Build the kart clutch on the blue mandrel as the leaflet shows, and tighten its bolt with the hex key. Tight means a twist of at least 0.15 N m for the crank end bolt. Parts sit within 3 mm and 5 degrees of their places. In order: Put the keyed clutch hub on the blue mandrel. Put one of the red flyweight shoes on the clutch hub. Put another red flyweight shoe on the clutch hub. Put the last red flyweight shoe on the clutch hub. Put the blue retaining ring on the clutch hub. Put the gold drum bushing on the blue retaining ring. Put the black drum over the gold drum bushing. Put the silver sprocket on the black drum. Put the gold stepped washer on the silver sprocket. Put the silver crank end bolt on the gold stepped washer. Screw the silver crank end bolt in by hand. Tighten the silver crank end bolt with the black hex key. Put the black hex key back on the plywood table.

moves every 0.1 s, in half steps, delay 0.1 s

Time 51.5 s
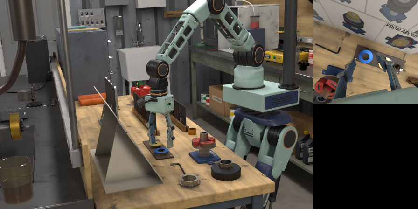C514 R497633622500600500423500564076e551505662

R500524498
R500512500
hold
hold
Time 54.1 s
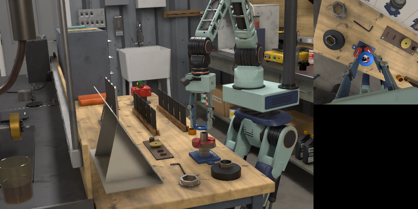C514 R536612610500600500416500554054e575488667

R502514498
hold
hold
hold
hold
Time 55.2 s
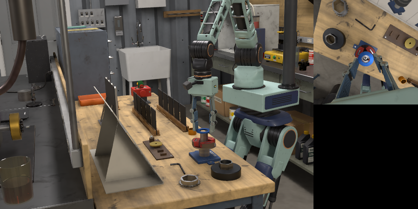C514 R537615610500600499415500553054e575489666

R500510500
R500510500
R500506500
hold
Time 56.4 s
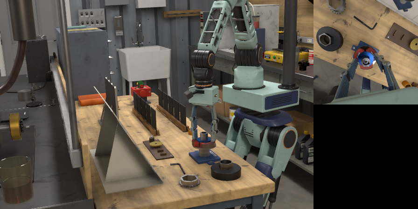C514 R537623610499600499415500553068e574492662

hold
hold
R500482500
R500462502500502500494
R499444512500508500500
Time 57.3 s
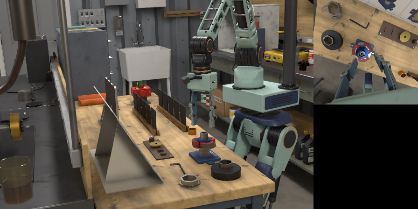C514 R536611617499600499424500565062e578485671

R493510601500556498500
R495512601502556498500
R493514601502558498500
R494516599502556500500
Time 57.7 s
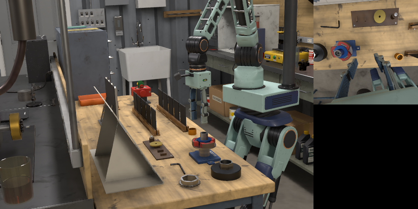C514 R535614639499600499458501591062e581481681

R493516601502556500500
R494518599500556498500
R492520597500556498500
R492520599502556500500
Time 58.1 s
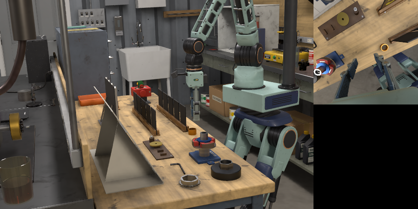C514 R533617661500600499500501600062e581479688

R493522593502552500500
R497534567502542498500
R498546536502530498500
R497540514502518500500
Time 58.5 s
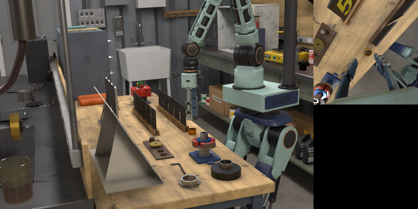C514 R532623680500600499539501592062e578479691

R499528504502510500500
R502514500
hold
hold
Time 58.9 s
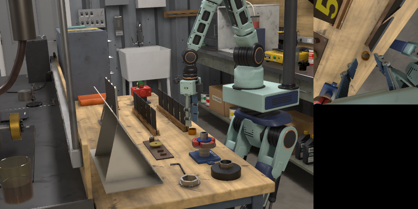C514 R531630682500600500548500588062e572482686

hold
hold
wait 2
R500514498
R501530496
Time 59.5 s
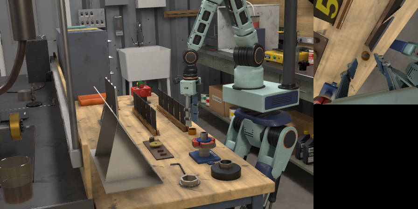C514 R531629682500600500547500588062e572482686

R498538498
R500536500
R500530500
R500522500
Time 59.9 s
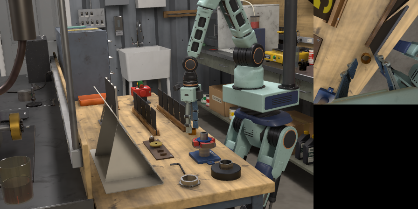C514 R532638682501600501547499588062e564485683

hold
hold
hold
R500500500498500502463
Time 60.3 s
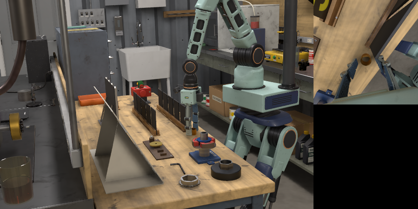C514 R531640682500600500547499588062e561487683

hold
R500500500500500500500
hold
hold
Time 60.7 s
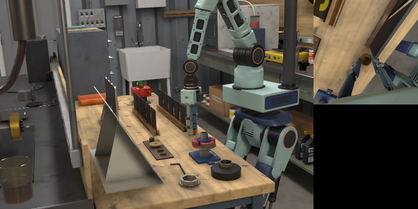C514 R532640682500600500547500588036e561487683

hold
hold
hold
R500480500500498500500
R500454498500492500500
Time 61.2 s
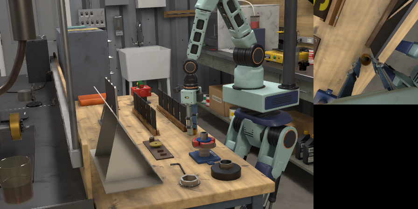C514 R532639682500600500547500588035e561487683

R503430488500482500500
R503416470502472500500
R503426441502458498500
R505444417502448498500
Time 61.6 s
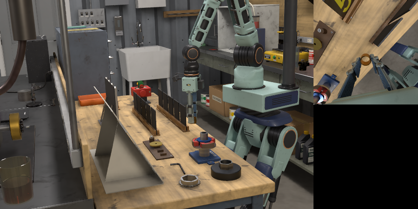C514 R532623677499600499532501595035e576480688

R505460399500442500500
R506472393500440500500
R506480391500440500500
R506482391498440500500
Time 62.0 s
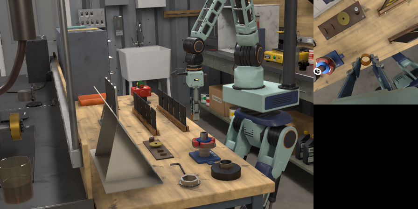C514 R533615655500600501488499599035e582479687

R508484393498440500500
R508484391498440500500e494516455
R506486391498440500500e493518451
R508490393498442500500
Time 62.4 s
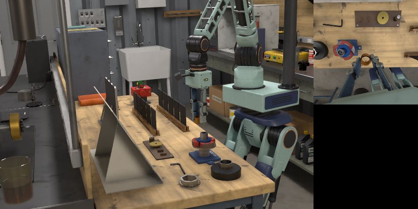C514 R535612631500600501445499583035e581482678

R506492403498448500500
R506494419498456500500
R503506451498470500500
R500518482498484500500
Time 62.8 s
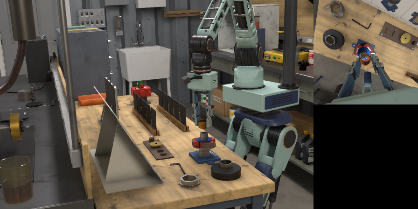C514 R537610612500600501419500559035e578487668

R498514498
hold
hold
hold
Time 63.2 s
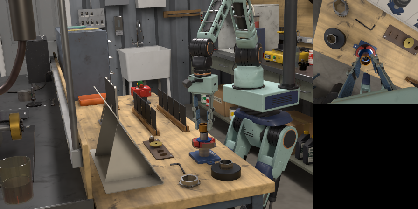C514 R537613610500600500415500553035e576488666

R500500500
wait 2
R500504500
R500508500
R500510498
R500510498
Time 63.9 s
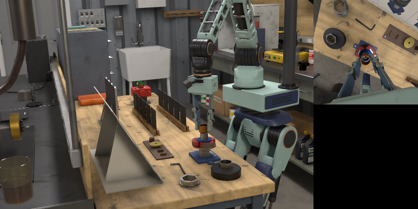C514 R537614610500600500416500554035e576488666

R500510500
R500508500
R500506500498500500500
hold
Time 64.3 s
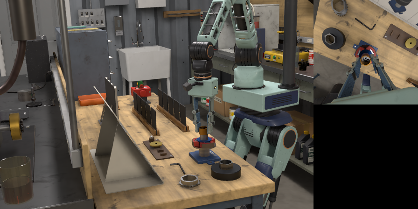C514 R537616610500600500416500554035e576489665

hold
hold
R500510500
R500520500
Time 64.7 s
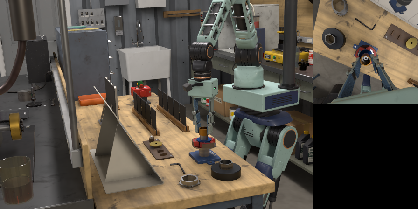C514 R537616610501600499416501553035e575489665

R500524500
R500520500500500500513
R500512500
hold
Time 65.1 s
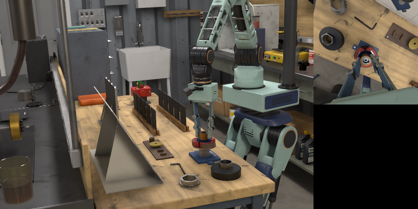C514 R537621610501600499416501553036e574491663

hold
hold
hold
R500482500
R500464498500498500524
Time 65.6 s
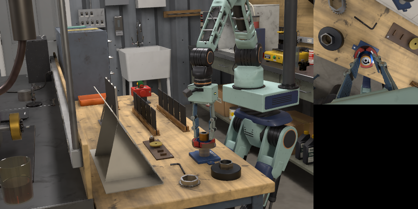C514 R537621610500600499416501553048e574491662

R505450487500494502500
R511452470502486500500
R518472449502476500500
R523498434500470500500
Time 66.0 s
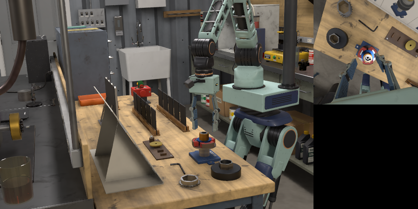C514 R538612607500600499413500549072e577489665

R528510424500466500500
R526512424500466500500
R528512424500466500500
R526514424500466500500
